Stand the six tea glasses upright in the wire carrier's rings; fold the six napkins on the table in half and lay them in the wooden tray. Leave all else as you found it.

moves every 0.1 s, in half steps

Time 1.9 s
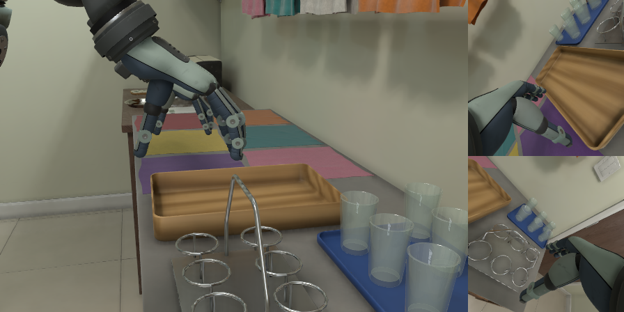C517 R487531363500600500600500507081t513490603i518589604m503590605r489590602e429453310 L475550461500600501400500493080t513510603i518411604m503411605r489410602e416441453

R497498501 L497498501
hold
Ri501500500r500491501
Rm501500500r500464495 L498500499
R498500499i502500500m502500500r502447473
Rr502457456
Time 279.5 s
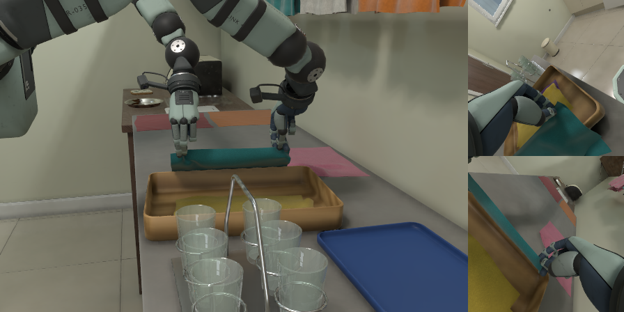C517 R523561462500600500486500599000t514548599i520554605m504531599r492536547e476480403 L474561456500600500486500599000t513466604i515455605m505463604r492464547e433465517

R503518469 L500518469
R503516469 L500518469
R503516469 L500516469
R503516469 L500516469
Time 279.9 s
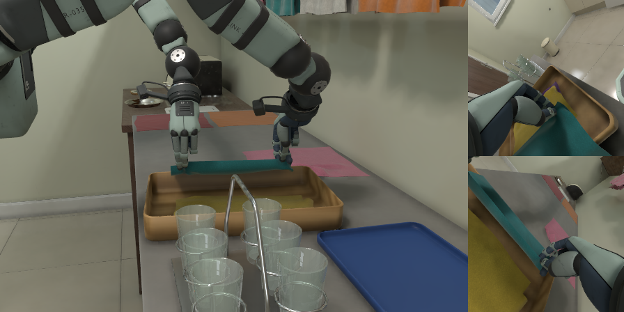C517 R524564456500600500486500599000t514548599i520554605m504531599r492536547e476481400 L475564451500600500486500599000t513466604i515455605m505463604r492464547e437468512

R503516469 L501516468
R503516469 L501518468
R503516469 L500516469
R503516469 L500516469
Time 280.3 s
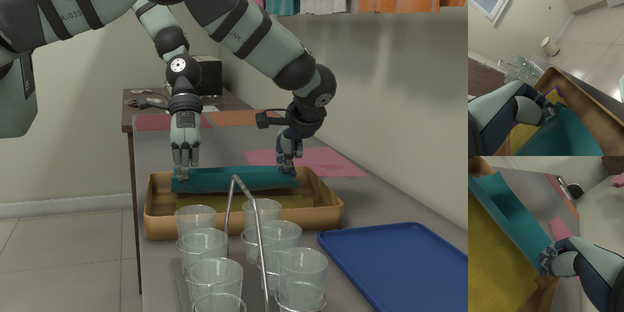C517 R525569448500600500486500599000t514548599i520554605m504531599r492536547e477483396 L476569443500600501486499599000t513466604i515455605m505463604r492464547e440472506

R502516471 L500518469
R503516472500500500500 L500518469
R503518472 L499518471
R503520472 L499520471
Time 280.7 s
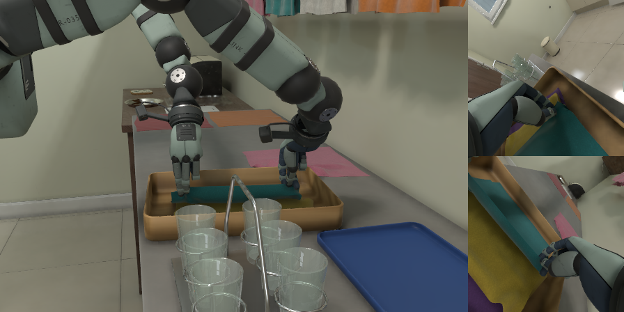C517 R526573442500600500486500599000t514548599i520554605m504531599r492536547e478485393 L477573436500600500486500599000t513466604i515455605m505463604r492464547e442476501

R503518472 L501520472
R503516472 L501518472
R502514473 L498514473
R502510478 L497510477e509522489
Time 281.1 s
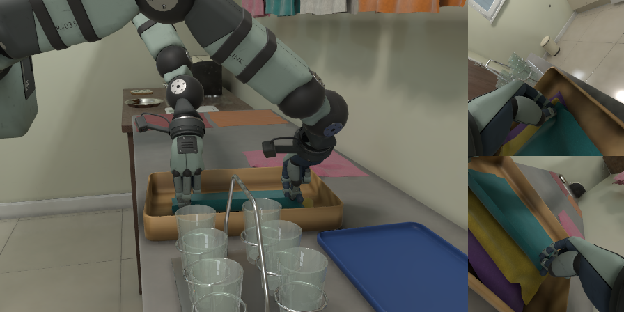C517 R527577436500600500486500599000t514548599i520554605m504531599r492536547e478488390 L478577430500600501486499599000t513466604i515455605m505463604r492464547e444480496

R500504484 L498506485e508522498
R499502490 L498504492e506518501
L496502495
R500498500
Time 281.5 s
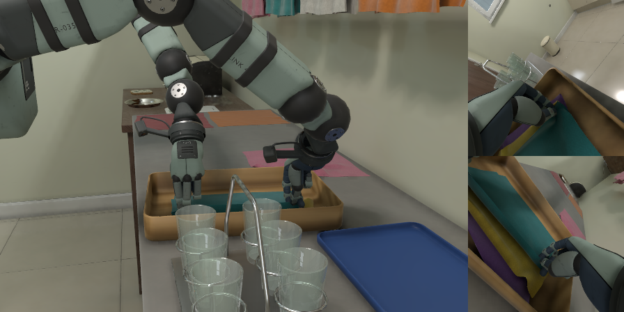C517 R527578434500600500486500599000t514548599i520554605m504531599r492536547e478489389 L478578428500600501486499599000t513466604i515455605m505463604r492464547e445483496

hold
hold
R496498507m500497499 L499500506
R495498509t501505497i498491498m501504502r500499502 L500500507497500501500t502482491i503508496m499504496r500501502
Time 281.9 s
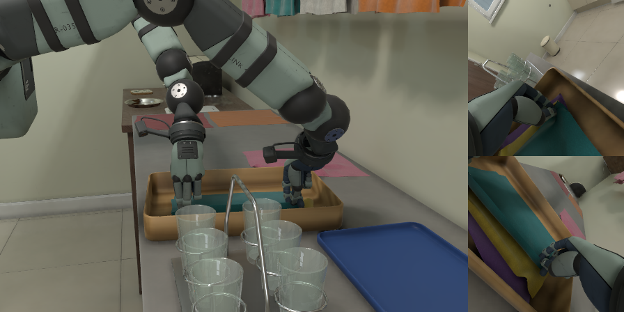C517 R527578434500600500486500599000t514548599i520554605m504531600r492536547e478489389 L478578428500600500486500599000t513466604i515455605m505463604r492464547e445483496

R495496504t499487503i499499500m501517505r500499504 L500498504t500499498i504498499m500490500r500501504
R498496499t498473505i500504500m502526506r500498508 L498498499t499512501i502489501m501481502r500502508
R499496495t498473505i500505500m501523505 L499498495t497516502i502488501m500483502
R498496492t498478503 L500496493i501489501m500485501
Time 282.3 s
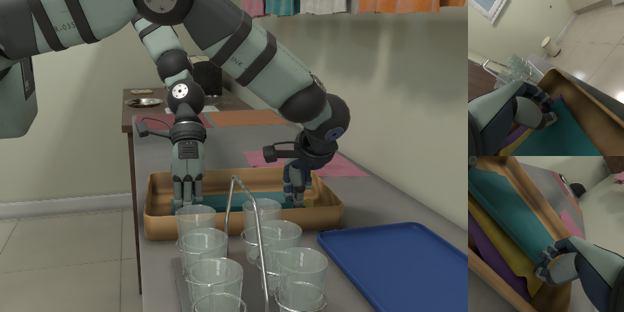C517 R527577433500600500486500599019t513524604i520558605m506555605r492534554e478489389 L479578427500600499486501599019t513477604i519444605m506446605r492466554e446484496

R496494491t499491501m500506500r500500502 L501494491t499506500i501495500m499493500r500500502
R498492492t500498500 L499492490m500497500
R498488492 L498490492
R499486490i500499500 L498488492
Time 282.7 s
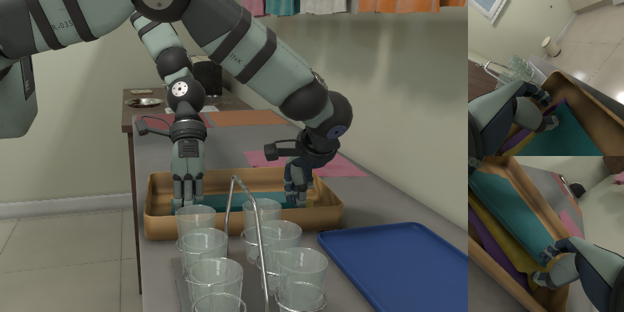C517 R527576431500600500486500599027t513520604i520559605m506559605r492534556e478488388 L479576426500600499486500599026t512480604i520441605m505441605r492466556e445483495

R498486492 L498484492
R498484492 L500482493
R497478493 L500480493
R499474495 L499476495
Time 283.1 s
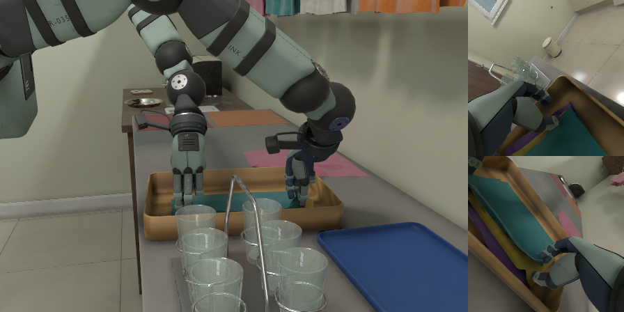C517 R527572429500600500486500599026t513520604i520558605m506559605r492534556e477486386 L479572423500600499486501599026t512480604i520441605m506441605r492466556e445482494

R497472498 L498472499
R496468502 L498468503
R497462510 L497462510
R495456516 L494458517
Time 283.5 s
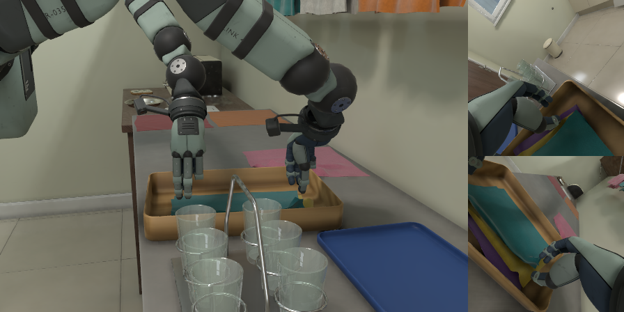C517 R527565430500600500486500599026t513520604i520558605m506559605r492534556e476482386 L479565424500600499486501599026t512480604i520441605m506441605r492466556e443477495

R493454524 L493456526
R492456528 L494456529502502501500
R494472522 L496472518
R497488510 L496490507500500500500
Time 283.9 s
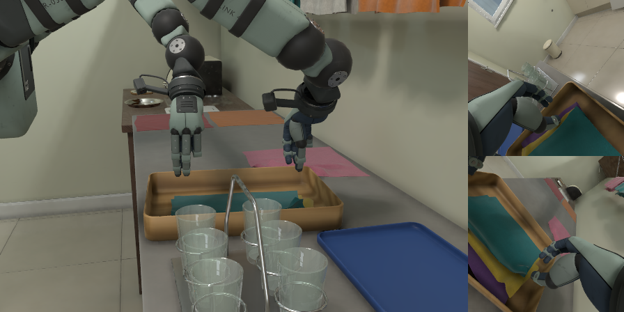C517 R526558434500600500486500599026t513520604i520558605m506559605r492534556e474477387 L478558429500600500486500599026t512480604i520441605m506441605r492466556e440471499

hold
hold
hold
hold
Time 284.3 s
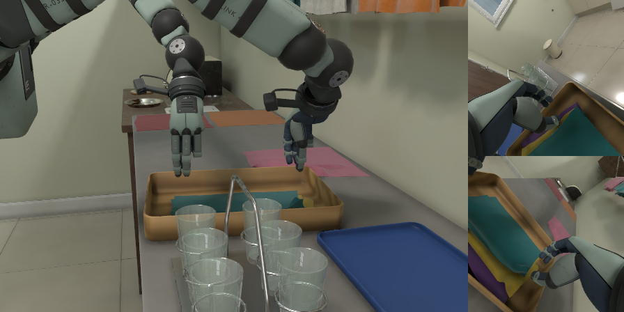C517 R526558434500600500486500599026t513520604i520558605m506559605r492534556e474477387 L479558429500600500486500599026t512480604i520441605m506441605r492466556e440471499

R495498504
R494498506 L497498505
hold
hold
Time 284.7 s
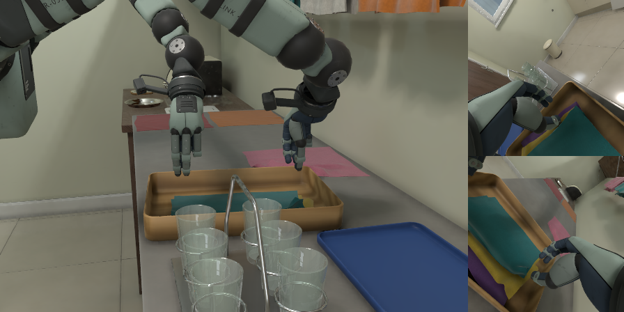C517 R526558435500600500486500599026t513520604i520558605m506559605r492534556e474476388 L478558429500600500486500599026t512480604i520441605m506441605r492466556e440471499

L496498502
hold
R498498503m500499500 Lm500501500
R497498505t500504500i500496500m500496500 L498498511500498500500t500496500i500504500m500505500
R497498510500502500500m500495500 L501500522500496500500
R495498516500504500500t500504500i500496500m500495500 L503500537500494500500i500504500m500505500
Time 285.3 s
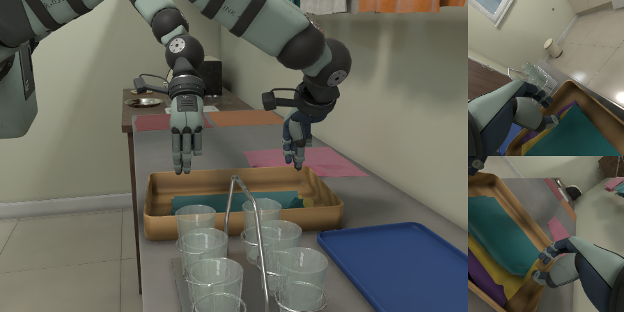C517 R526558436500600500486500599020t513522604i520555605m506556605r492534556e474476388 L479558431500600500484500599020t512477604i520444605m506445605r492466556e439470501

R496498521500506500500t500504500i500496500m500495500 L504498547500492500500t500497500i500505500m500505500
R496498526500508500500i500496500m500496500 L506498562500490500500t500497500m500505500
R496498530500508500500t500504500i500496500 L509500573500488500500i500504500
R495496535498510499500t500501500i500499500 L510500579500486500500t500497500
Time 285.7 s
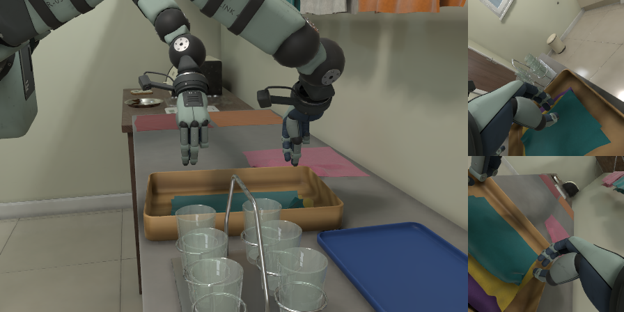C517 R526558441500600500492500600012t513526604i520551605m506550605r492534556e474476391 L480558444499600500477500597012t512474604i520449605m506450605r492466556e437468510

R495498535498510499500t501510497i499496499m499495498r500500499 L509500581500484500500t500499500i500501500
R496498533500510500500t500501500i500499500m500499500r499500500e504502509 L508498580501484498500t501492498i499504499m499504498r500500499e485498556
R495498532500510500500t500504499i500498499m500498499r500500499 L508498580501486498500t500499500i500501500m499500500r500500499e484500553
R495498532500510500500t499496501i501501500m500502501r500500501 L510500579500486500500t500498500i500501500m500501500
